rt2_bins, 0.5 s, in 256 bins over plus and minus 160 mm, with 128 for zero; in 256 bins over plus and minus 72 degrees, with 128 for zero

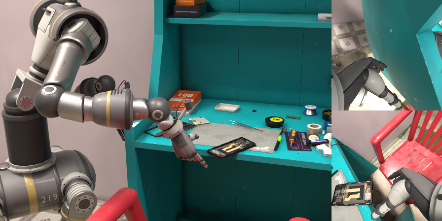R 442 -621 779, 75 37 -54, -11 -75 -65, 61, tips 13 -10 103, 13 89 104, 5 37 62, -8 34 55, -18 33 50. L 355 -233 726, -15 -90 -41, -48 -30 83, 81, tips 13 10 103, 18 -89 104, 3 -89 105, -11 -90 102, -24 -88 86. Camera -230 -1833 1407, 39 86 -34, 90 -43 -3

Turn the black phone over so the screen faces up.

0 130 129 115 183 116 94 63 128 128 128 128 128 128 128 128 128 128 128 128 128 128 128 128 128 128 128 128 128 0 128 128 128 128 128 128 128 128 128 128 128 128 128 128 128
